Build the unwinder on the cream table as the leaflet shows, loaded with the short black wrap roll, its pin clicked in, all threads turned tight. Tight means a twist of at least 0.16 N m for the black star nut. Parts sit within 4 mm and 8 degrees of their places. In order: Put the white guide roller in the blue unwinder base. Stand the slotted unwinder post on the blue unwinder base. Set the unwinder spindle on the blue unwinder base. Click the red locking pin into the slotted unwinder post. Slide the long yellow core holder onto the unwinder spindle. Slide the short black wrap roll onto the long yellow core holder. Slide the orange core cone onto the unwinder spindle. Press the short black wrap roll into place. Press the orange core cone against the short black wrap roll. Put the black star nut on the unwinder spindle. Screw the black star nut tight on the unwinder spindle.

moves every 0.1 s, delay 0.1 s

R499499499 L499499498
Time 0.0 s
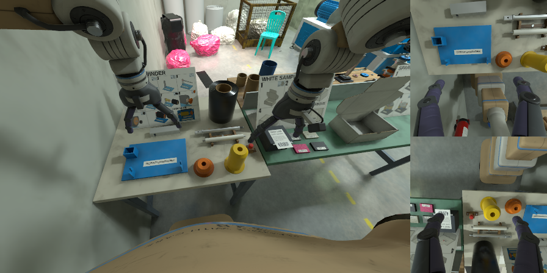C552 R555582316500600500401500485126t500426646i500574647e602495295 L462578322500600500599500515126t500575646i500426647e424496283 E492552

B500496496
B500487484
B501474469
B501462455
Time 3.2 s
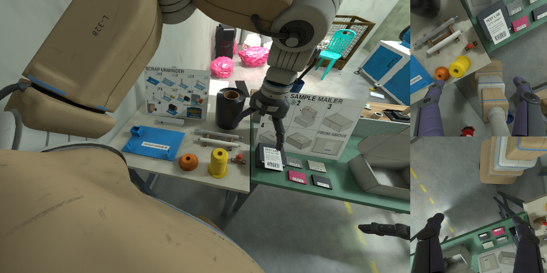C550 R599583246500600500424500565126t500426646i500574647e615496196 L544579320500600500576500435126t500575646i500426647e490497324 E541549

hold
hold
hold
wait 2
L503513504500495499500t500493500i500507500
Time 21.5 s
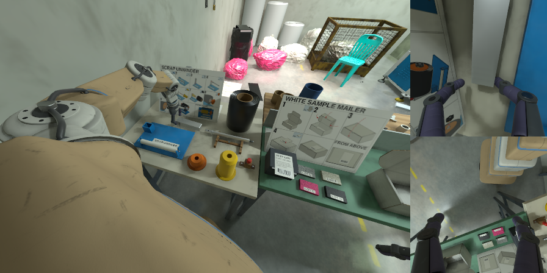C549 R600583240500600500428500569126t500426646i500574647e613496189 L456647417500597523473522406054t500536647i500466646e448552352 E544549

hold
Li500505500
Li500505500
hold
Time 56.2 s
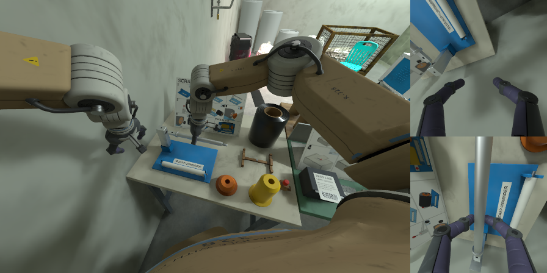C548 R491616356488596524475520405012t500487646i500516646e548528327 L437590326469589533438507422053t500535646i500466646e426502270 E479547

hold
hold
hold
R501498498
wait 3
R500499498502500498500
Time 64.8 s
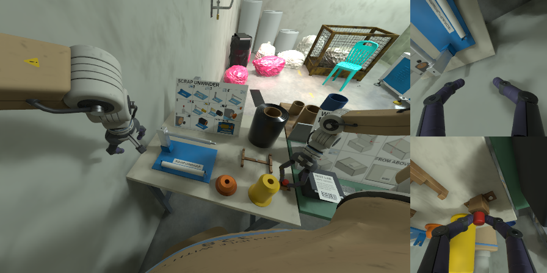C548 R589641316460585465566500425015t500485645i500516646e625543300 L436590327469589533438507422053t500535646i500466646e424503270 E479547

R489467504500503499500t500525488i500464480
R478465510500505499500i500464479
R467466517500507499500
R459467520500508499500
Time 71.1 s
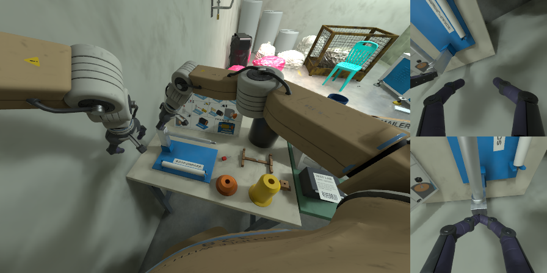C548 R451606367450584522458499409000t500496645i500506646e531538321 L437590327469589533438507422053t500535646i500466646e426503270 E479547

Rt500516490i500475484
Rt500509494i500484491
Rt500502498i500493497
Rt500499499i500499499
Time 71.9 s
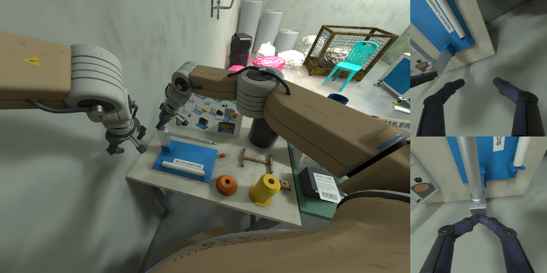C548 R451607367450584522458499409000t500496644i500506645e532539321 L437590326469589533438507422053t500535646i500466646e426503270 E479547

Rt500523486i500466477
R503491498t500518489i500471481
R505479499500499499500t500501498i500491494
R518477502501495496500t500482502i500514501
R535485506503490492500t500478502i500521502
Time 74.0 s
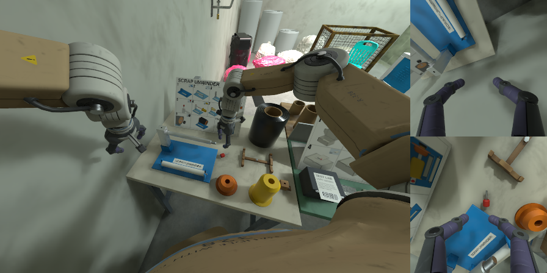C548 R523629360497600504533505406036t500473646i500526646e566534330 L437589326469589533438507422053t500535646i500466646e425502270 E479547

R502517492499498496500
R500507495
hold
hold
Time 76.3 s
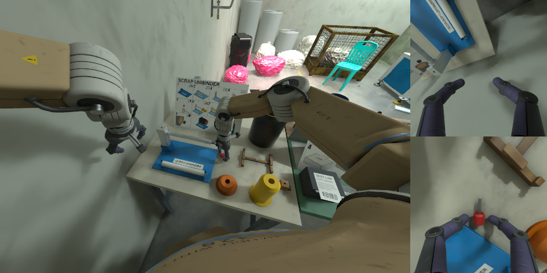C548 R524650357504600501537500407033t500475646i500525646e557548329 L437589326469589533438507422053t500535646i500466646e425502270 E479547

Rt500505500i500496500
Rt500505500i500496500
Rt500505500i500496500
Rt500505500i500496500
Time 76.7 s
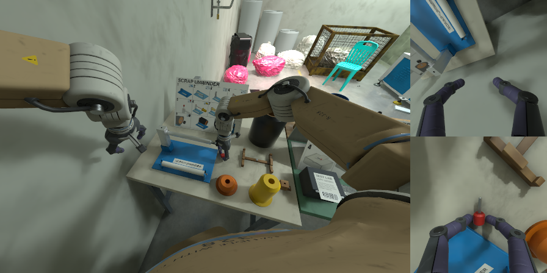C548 R524650357504600502537500407022t500481646i500520646e557548329 L437589326469589533438507422053t500535646i500466646e425502270 E479547

Rt500505500i500496500
Rt500504498i500494498
Rt500513494i500479491
Rt500522488i500467482
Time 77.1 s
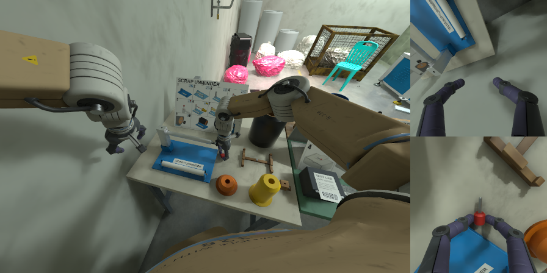C548 R524650357504600501537500407018t500484646i500518647e557548329 L437589326469589533438507422053t500535646i500466646e426502270 E479547

Rt500525487i500464479
R500496498i500464480
R500486498500501500500
R500473499500501501500
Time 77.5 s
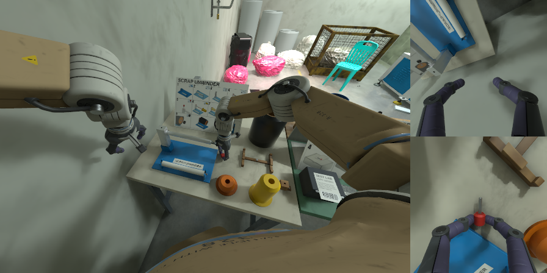C548 R524649356504600501537500407014t500486645i500517646e557548329 L437589326469589533438507422053t500535646i500466646e425502270 E479547

R500461503502502504500
R499455506503504507500
R498451509505506511500
R495450511506508514500
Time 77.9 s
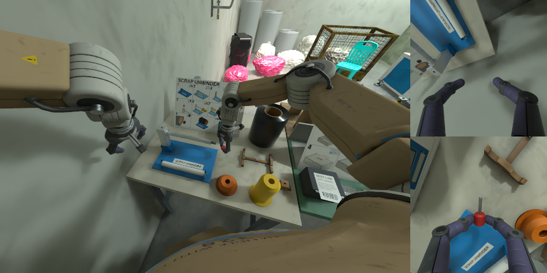C548 R524634359497600505532506406014t500486645i500517646e565539330 L437589326469589533438507422053t500535646i500466646e425502270 E479547

R492449512506509516500
R489452510505509517500e532483494
R487457507504508517500
R485459506504509517500
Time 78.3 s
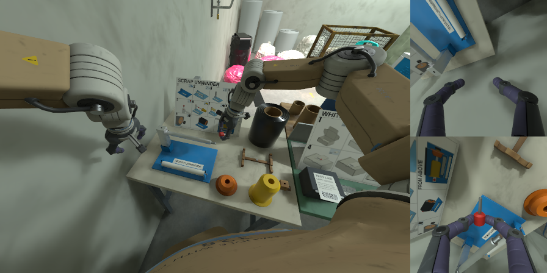C548 R520614364475596515517520404014t500486645i500517646e580531328 L437590326469589533438507422053t500535646i500466646e425503270 E479547

R483463505504509517500
R480466504503509517500
R478470502503509517500
R476473501503509518500
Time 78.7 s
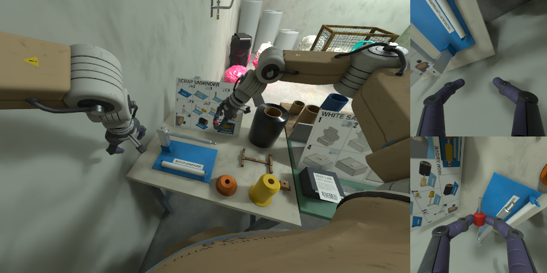C548 R511599367455586525499527404014t500486645i500516646e590529326 L437590326469589533438507422053t500535646i500466646e425503270 E479547

R475477500503509518500
R474480499503509518500
R472483498502508518500
R470486498502508518500
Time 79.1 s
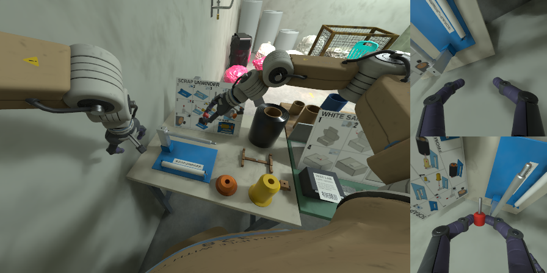C548 R500590367439571535479528406014t500486645i500516646e594532324 L437590326469589533438507422053t500535646i500466646e425503270 E479547

R469489498503508518500e496515502
R468492497503508518500
R466496496503508518500
R464500496503507518500
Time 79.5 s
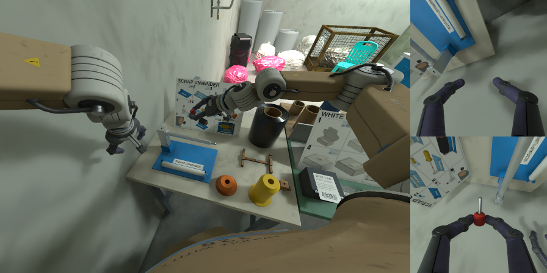C548 R487586367428553544462522410014t500486645i500516646e593539325 L437590327469589533438507422053t500535646i500466646e425503270 E479547

R463503496503507519500
R463507497503507519500
R462511497504506519500
R460515496504505519500e462545495
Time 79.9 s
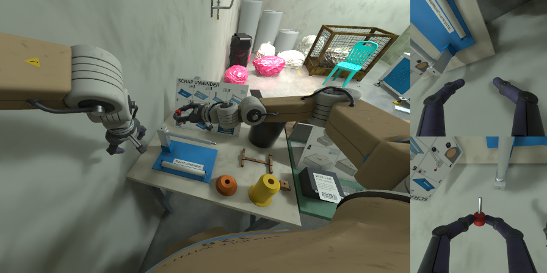C548 R472587367421532553448513415014t500486645i500516646e585552326 L437590327469589533438507422053t500535646i500466646e425503270 E479547

R460519497504505519500e455546490
R462520497504505518500e452545484
R469518497504504515500e457538482
R478513497504502511500
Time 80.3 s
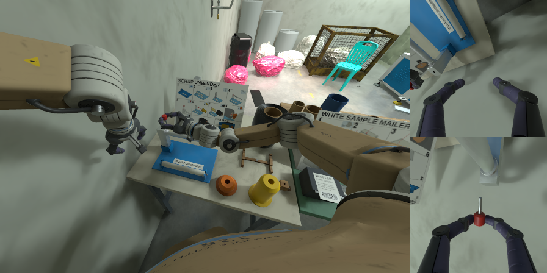C548 R456595367420509559441501419014t500486645i500516646e569570322 L437590326469589533438507422053t500535646i500466646e425503270 E479547

R487507497503501506500
R494503497
R498501498501500501500
hold
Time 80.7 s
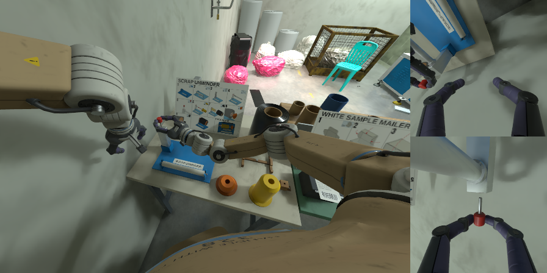C548 R451597367420501560440499420014t500486645i500516646e560577318 L437590327469589533438507422053t500535646i500466646e426503270 E479547

R500498498
hold
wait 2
R499501499
R499502499500500499500
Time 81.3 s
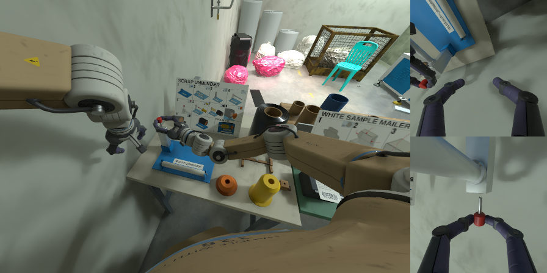C548 R451597367420501560440499420014t500486645i500516646e560578318 L437590327469589533438507422053t500535646i500466646e426503270 E479547

R499502499
hold
R500499499
hold
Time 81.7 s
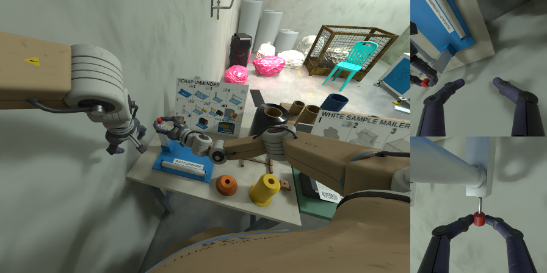C548 R451599367420501560440500420014t500486645i500516646e559578318 L437590327469589533438507422053t500535646i500466646e426503270 E479547

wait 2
R500500499
R500503499
R500505498
R500506498
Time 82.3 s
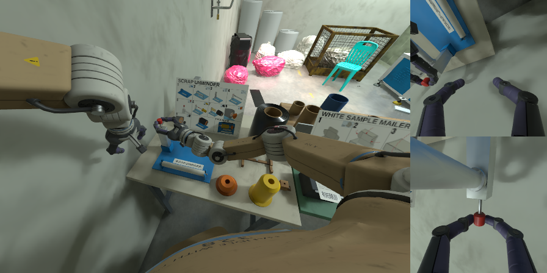C548 R451600367420501560440500420014t500486645i500516646e559578317 L437590327469589533438507422053t500535646i500466646e426503270 E479547

R500507498499500500500
R500508498
R500508499
R500510499
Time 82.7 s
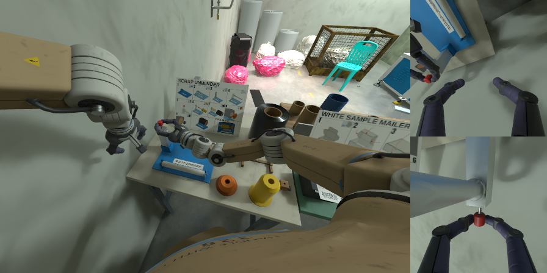C548 R451603367420501560440499420014t500486645i500516646e558580316 L437590327469589533438507422053t500535646i500466646e425503270 E479547

R500507499
hold
R501504498
hold
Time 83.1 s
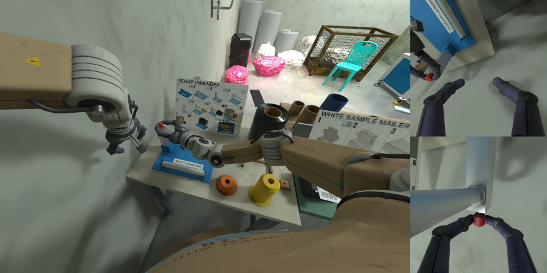C548 R451604367420501560440499420014t500486645i500516646e557581315 L437590327469589533438507422053t500535646i500466646e425503270 E479547

hold
R501505498
R501507498
R501508498
R500508498
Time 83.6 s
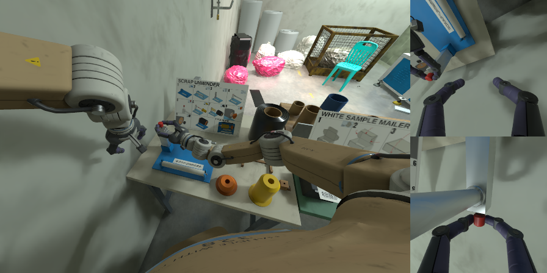C548 R451605367420501560440498420014t500486645i500517646e557581315 L437590327469589533438507422053t500535646i500466646e425503270 E479547

hold
R501504498
R501503498
hold
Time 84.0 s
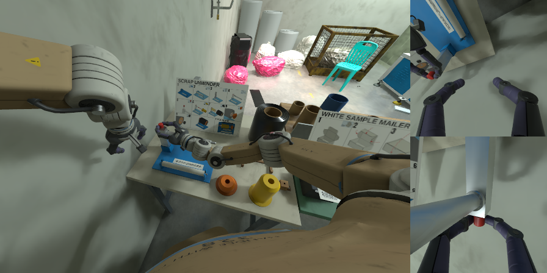C548 R451606367420501560440499420014t500486645i500517646e556582314 L437590327469589533438507422053t500535646i500466646e426503270 E479547

hold
R500504499
R500505498
R501506498t500523489i500464479
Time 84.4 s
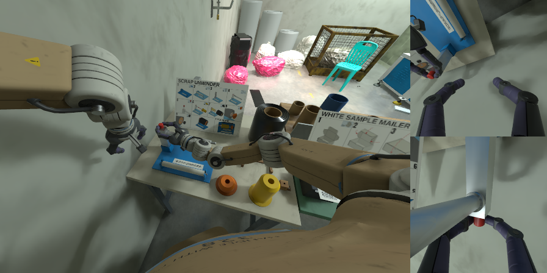C548 R451607367420501560440499420014t500486645i500516646e556582314 L437590327469589533438507422053t500535646i500466646e425503270 E479547

R501506498
hold
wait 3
R501503498
R501500498
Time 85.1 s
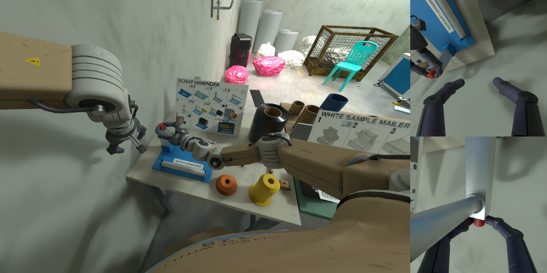C547 R451607367420501560440498420014t500486645i500516645e555583314 L437590327469589533438507422053t500535646i500466646e425503271 E479547

R501498499
R501496499
hold
R500496498
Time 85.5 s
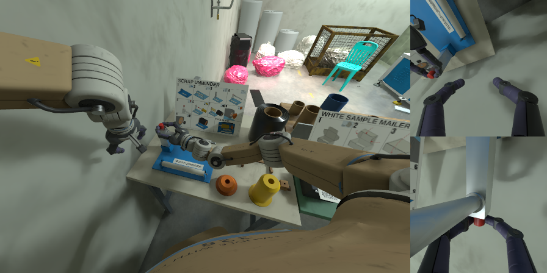C548 R451607367420502560440499420014t500486645i500516645e556582314 L437590327469589533438507422053t500535646i500466646e426503270 E479547

hold
hold
R500497499t500518492i500472486 L502491498503502500500
Rt500506498i500490497 L504483497507504499500
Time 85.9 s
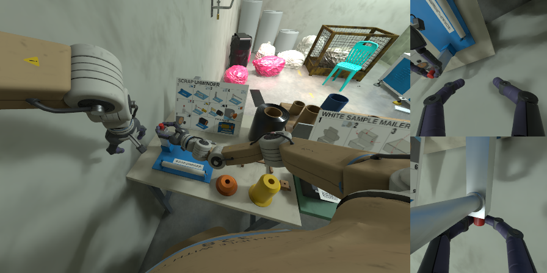C548 R451607367420502560440499420014t500486645i500516645e557582314 L437590326469589533438507422053t500535646i500466646e426502270 E479547

R500498498t500499500i500501500 L505475497510506499500
R502499497t500497500i500503500 L506470498511507499500
R511498490t500495500i500504500 L508466500512507499500
R522497483499500499500t500481500i500517500 L510464502513507499500
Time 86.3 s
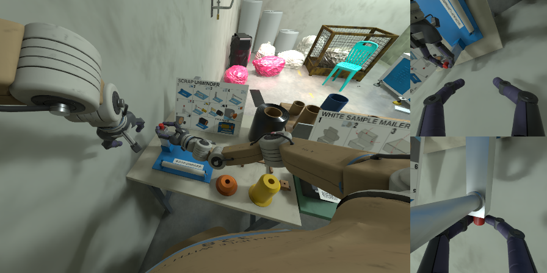C548 R452607366420502560440499420020t500483645i500519646e557582314 L440579327474584548431519430053t500535646i500466646e422497265 E479547

R531493479499500498500t500470500i500528500e533494507 L510464506513507500500e496484486
R535486480498501497500t500468500i500531500e537488509 L510467509513508502500
R539477484495501494500e544477512 L509470513512509504500
R540470488493500491500 L507474515510509505500
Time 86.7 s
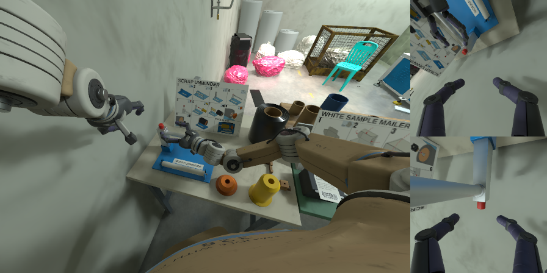C548 R465603359421507561439498421079t500451646i500547647e570579317 L444564331479573565424530442053t500535646i500466646e419489259 E479547

R543467491491500490500i500504500 L505476516509509507500
R543472493490499491500 L503480513507509507500
R537482496491498495500 L501484509504507506500
R528493498493498499500 L499488505503505505500
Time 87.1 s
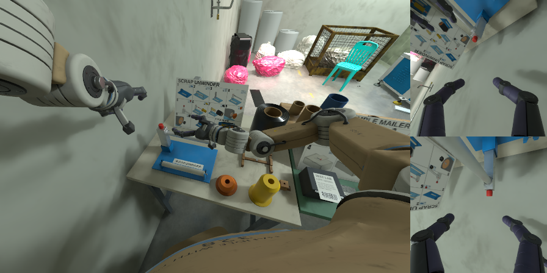C548 R482591356423524559439496421092t500445646i500554647e591565321 L446555338482563575415528456053t500535646i500466646e420487257 E479547

R515498499496498500500 L499493502
L499497499
R500499499
hold
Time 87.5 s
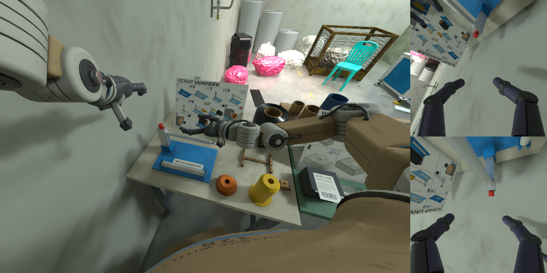C548 R488591356422527556440492420092t500445646i500554647e599559319 L446553339482561577412525459053t500535646i500466646e419487257 E479547

B500500499
B500500491
B500500475
B501500458
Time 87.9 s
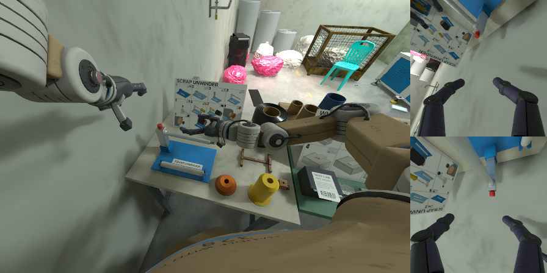C548 R488591356422527556440492420092t500445646i500554647e599559320 L446553339482561577412525459053t500535646i500466646e420487256 E479547

B501500445
R500499499 B501500435
B501500433
B501500434
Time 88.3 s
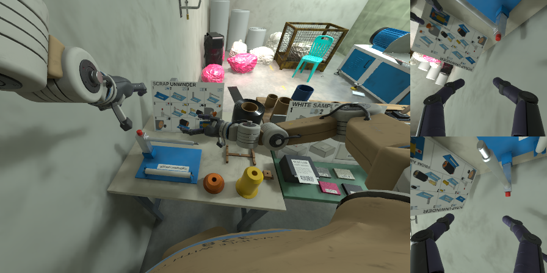C548 R488591356422527556440492420092t500445646i500554647e597559321 L446553339482561577412525459053t500535646i500466646e419487255 E479547

B501500440
B501500453
B501500470
hold
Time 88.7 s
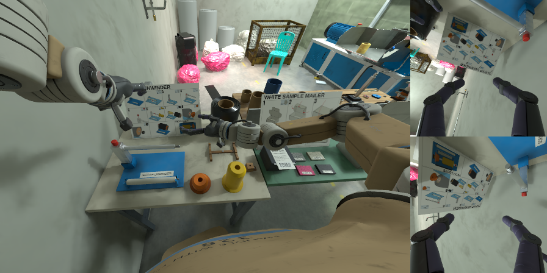C548 R488591356422527556440492420092t500445646i500554647e598559320 L446553339482561577412525459053t500535646i500466646e419487256 E479547

hold
hold
hold
hold
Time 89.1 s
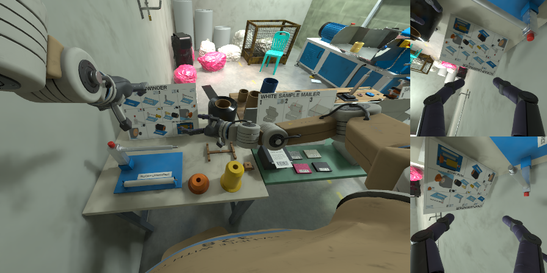C548 R488591356422527556440492420092t500445646i500554647e599559319 L446553339482561577412525459053t500535646i500466646e420487257 E479547

R512501494499497498500
R526505489498494495500
R538507485497491493500
R545508483496489492500
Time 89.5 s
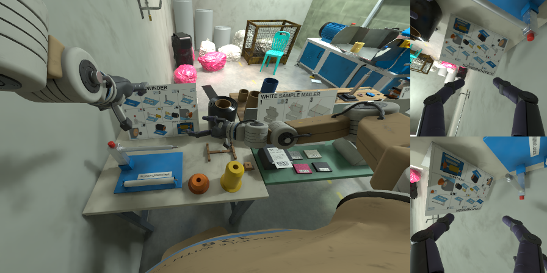C548 R495593353420532551445493417092t500445646i500554647e605556316 L446553339482561577412525459053t500535646i500466646e420487257 E479547

R548509482496488490500
R547510481496487489500
R548510480496486489500
R547511480496486489500
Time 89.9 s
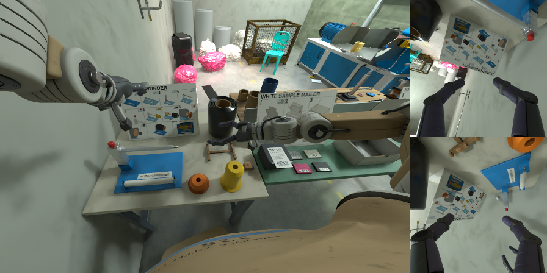C548 R515598346418545535459496409092t500445646i500554647e621547305 L446553339482561577412525459053t500535646i500466646e419487257 E479547

R546512478497486488500
R546514476498486487500
R542516474498487487500
R539518472499487487500
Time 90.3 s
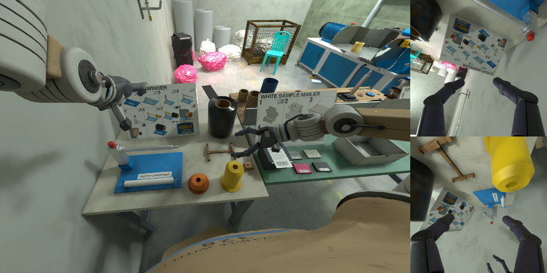C548 R534604336422560518476498403092t500445646i500554647e630541293 L445553339482561577412525459053t500535646i500466646e419487257 E479547

R533521470499489488500
R527523469499490488500
R519520473500492490500
R511514480500495493500
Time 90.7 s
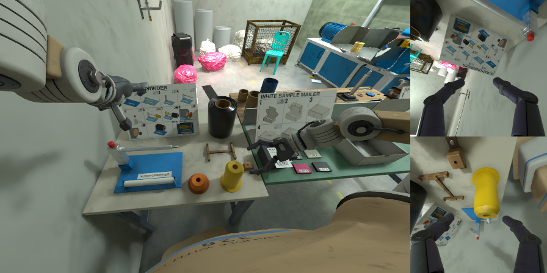C548 R548613324431572507490500400092t500445646i500554647e634539285 L445553339482561577412525459053t500535646i500466646e419487257 E479547

R505508488
R502503495500499499500
R500500498
hold
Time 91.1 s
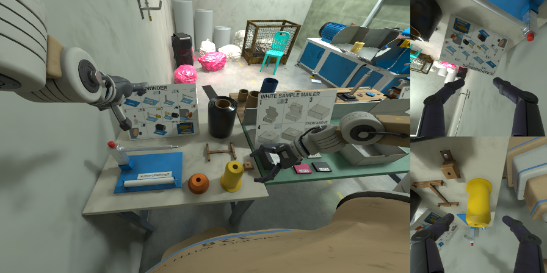C548 R550617320433575504494500400092t500445646i500554647e634539284 L445553339482561577412525459053t500535646i500466646e419487257 E479547

hold
R491508499500500499500
R482518499
R476525499
R475526500
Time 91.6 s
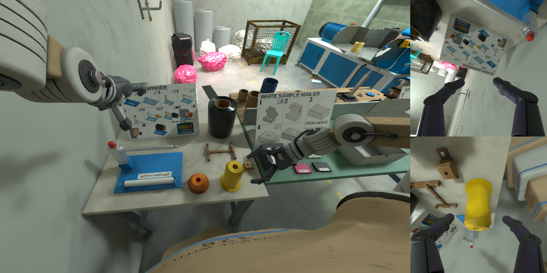C547 R546621320434575504494500400092t500445646i500554647e632541289 L445553339482561577412525459053t500535646i500466646e419487257 E479547

R475527500
R476525500e480515527
R479522499
R484516500
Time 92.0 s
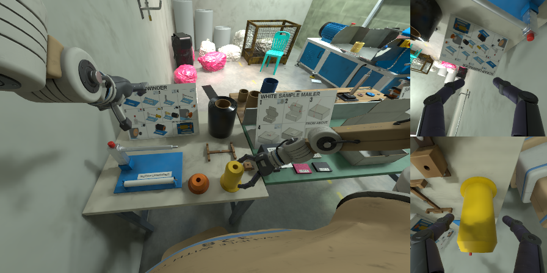C548 R536633320434575504494500400092t500445646i500554647e625548300 L445553339482561577412525459053t500535646i500466646e419487257 E479547

R492509499500500499500
hold
hold
hold
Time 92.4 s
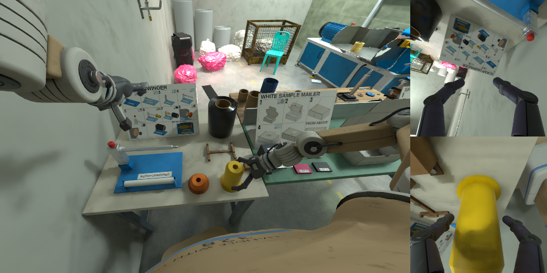C548 R532638321434575504494500400092t500445646i500554647e621551304 L445553339482561577412525459053t500535646i500466646e419487257 E479547

Rt500508500i500495500
hold
Ri500495500
Rt500501500i500495500
Ri500495500
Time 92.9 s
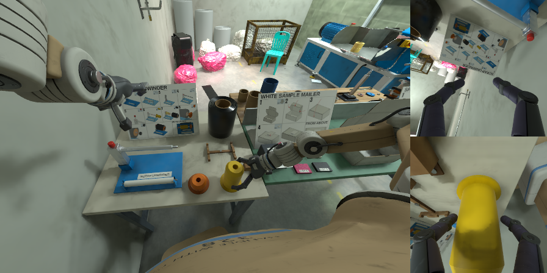C548 R532638321434575504494500400080t500453646i500549647e621551304 L445553339482561577412525459053t500535646i500466646e419487257 E479547

Rt500500501i500495500
Rt500502500i500495500
Rt500503500i500495500
Rt500503500i500495500
